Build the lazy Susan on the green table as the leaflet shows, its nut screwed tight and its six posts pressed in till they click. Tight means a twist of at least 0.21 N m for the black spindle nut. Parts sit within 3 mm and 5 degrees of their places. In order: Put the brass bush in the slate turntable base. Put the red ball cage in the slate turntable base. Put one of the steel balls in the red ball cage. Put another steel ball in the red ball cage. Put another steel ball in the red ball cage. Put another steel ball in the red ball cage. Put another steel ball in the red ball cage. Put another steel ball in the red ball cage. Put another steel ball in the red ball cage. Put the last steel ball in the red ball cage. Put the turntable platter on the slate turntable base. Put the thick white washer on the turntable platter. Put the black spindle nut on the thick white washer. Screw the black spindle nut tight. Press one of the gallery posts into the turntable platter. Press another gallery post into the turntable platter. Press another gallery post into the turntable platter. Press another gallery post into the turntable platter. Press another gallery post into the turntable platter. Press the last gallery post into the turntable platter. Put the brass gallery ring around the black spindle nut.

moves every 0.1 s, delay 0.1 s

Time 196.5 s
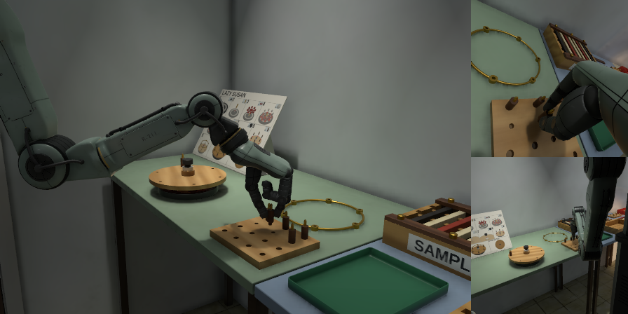C514 R516578458506600500599493492001t518541648i522569650m508552581r487549572e402551454

R467490537500494501500
R464494540500492501500m500501497r500501497
R465495541500490501500
R465496541500488501500
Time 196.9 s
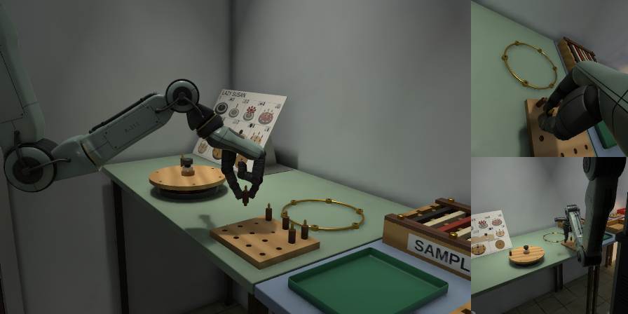C514 R502573474507600500600493502001t519541648i522569650m508553577r487550568e393554457

R464496541501487501500
R464496540501487501500
R464496540501488501500
R464496541501488501500
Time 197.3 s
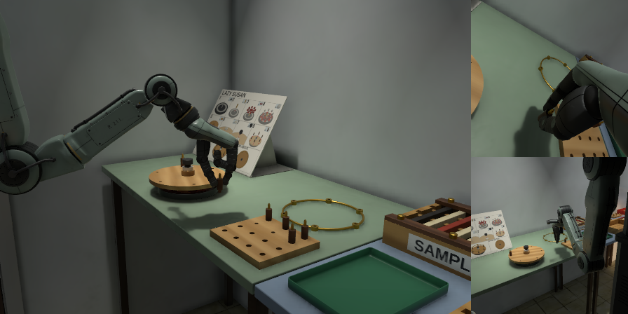C514 R487571492506600501598494520001t519541648i522569650m508554576r487551568e383555458

R464496541501487501500
R464496541501487501500
R464496541501488501500
R464496541501488501500
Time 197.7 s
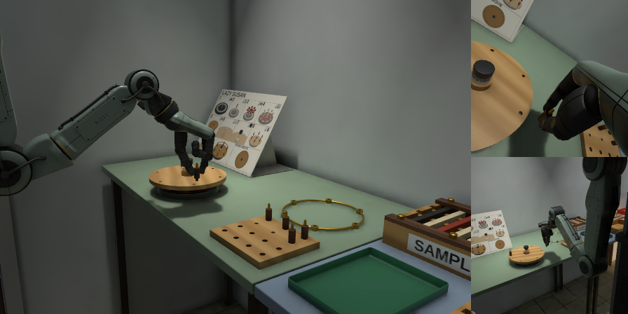C514 R469569512506600502591494540001t519541648i522569650m508554576r487551568e375556457

R464496541500487501500
R464495541500487501500t504512497r500501500
R465495541501488501500
R465497541501490501500
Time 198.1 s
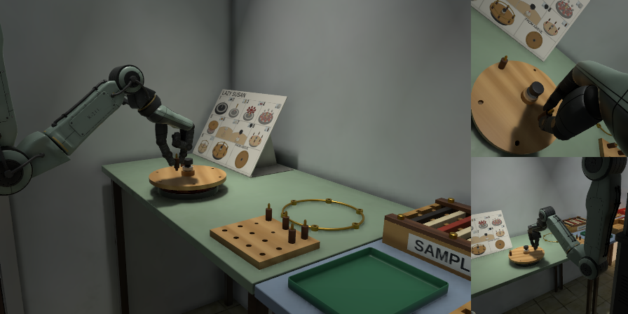C514 R455567528506600502584494554001t520541648i522569650m508554576r487551568e375556457

R465499540501493501500
R470505535501495501500
R476512527
R487515515
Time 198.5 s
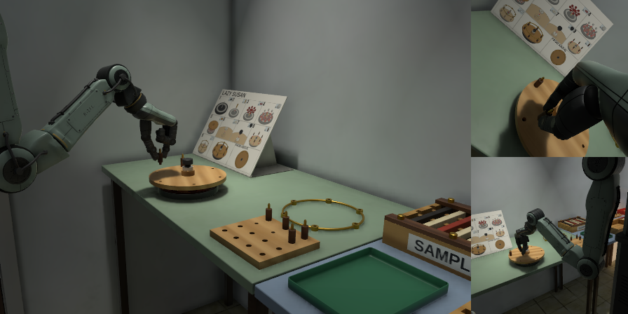C514 R442568544505600503578494562001t520541648i522569650m508554576r487552568e375556459

R495515505
R500509500501499500500
R500503500
R500500500
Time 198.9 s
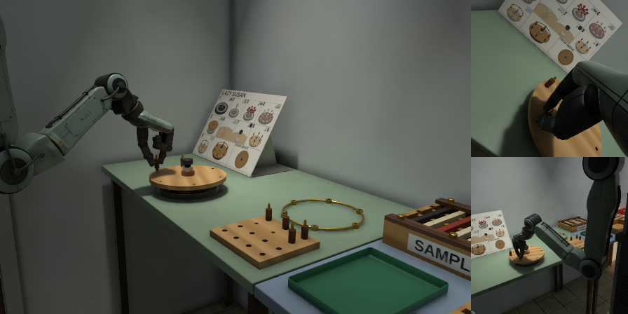C514 R439573547505600504578494563001t520541648i522569650m508554576r487552568e374556458

hold
hold
R500501499
R500503499
R500503500
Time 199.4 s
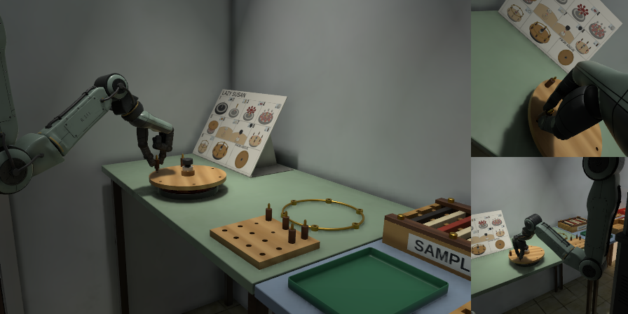C514 R439574546505600504578494563001t520541648i522569650m508554576r487552568e373556457

R500503500
hold
R500502500
R500502500
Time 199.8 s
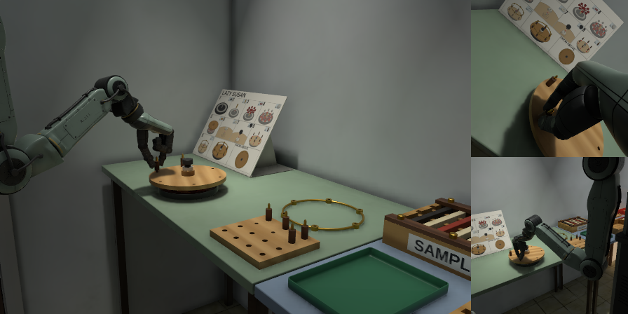C514 R439574547505600504578494563001t520541648i522569650m508554576r487552568e373556457

R500503500
R500503500
R500503500
R500503500
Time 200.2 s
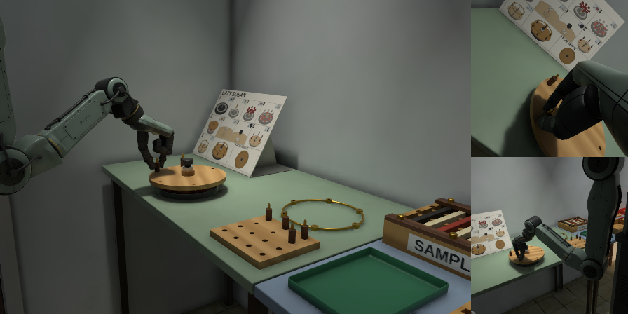C514 R439576547505600504578494563001t520541648i522569650m508554576r487552568e373556456

R500503500
R500503500
hold
hold
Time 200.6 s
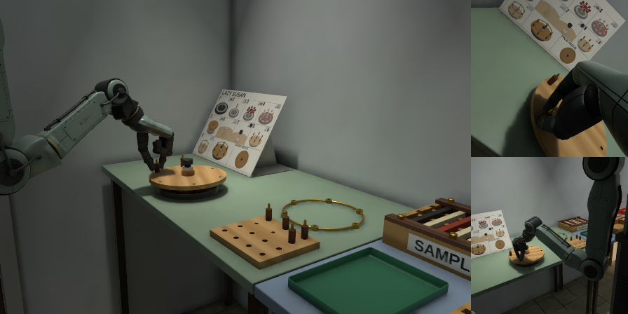C514 R439576547505600504578494563001t520541648i522569650m508554576r487552568e373556456

hold
R500501500t501506498i501494498
Rt499500500i500499500
Rt500499500i500501500
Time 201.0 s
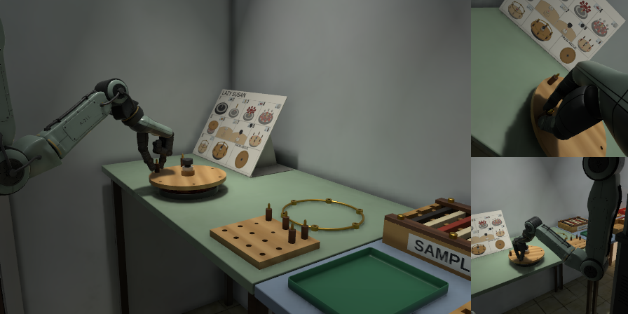C514 R439576547505600504578494563002t520540648i522569650m508554576r487552568e373556456

R500499500
R500493500t501499500i500501500
R502487498i500501500
R508483488500501500500t500495500i499505500m500500501r500500501
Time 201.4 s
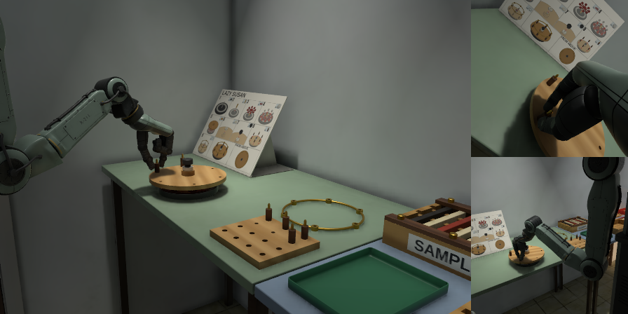C514 R439575546505600504578494563005t520538649i522571650m508554576r487552568e373556457

R516483476t499492500i498509500m500499506r500498505
R523489465500503501500t499490500i498511500m500499505r500497508
R527495458500505500500i499509500m500499509r500497508
R529499456499507500500r500499506
